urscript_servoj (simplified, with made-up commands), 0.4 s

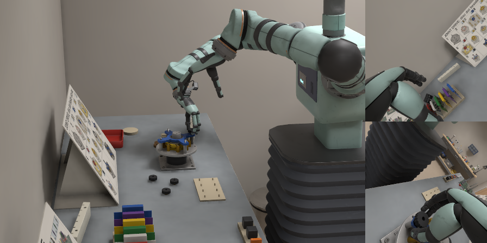R joints 53 74 -67 97 144 -77 -70, 392 -281 117, 1 1 -100, -35 93 1, 34, tips 13 16 105, 18 63 106, 3 62 105. L joints 99 88 -70 126 110 -91 91, 437 239 405, 0 0 -100, -100 0 0, 81, tips 13 10 103, 18 -89 104, 3 -90 105. Torso joints 307. Base. Camera 646 1688 859, -11 -94 -34, -99 11 0
right: servoj([0.9232, 1.2983, -1.1707, 1.6888, 2.5101, -1.3519, -1.2257])
right: rq_move(148)
right: set_thumb([0.013, 0.016, 0.105])
right: set_index([0.018, 0.063, 0.106])
right: set_middle([0.003, 0.062, 0.105])
left: servoj([1.7364, 1.5407, -1.2268, 2.2014, 1.9189, -1.5928, 1.5904])
left: rq_move(0)
left: set_thumb([0.013, 0.010, 0.103])
left: set_index([0.018, -0.089, 0.104])
left: set_middle([0.003, -0.090, 0.105])
set_torso([0.307])
set_base([0.000, 0.000, 0.0000])

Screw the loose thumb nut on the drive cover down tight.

right: servoj([1.1017, 1.0784, -1.2810, 1.5302, 2.6316, -1.9999, -1.5317])
right: rq_move(149)
right: set_thumb([0.013, 0.017, 0.105])
left: servoj([1.7369, 1.5425, -1.2263, 2.2039, 1.9200, -1.5927, 1.5913])
set_base([0.000, 0.000, 0.0001])
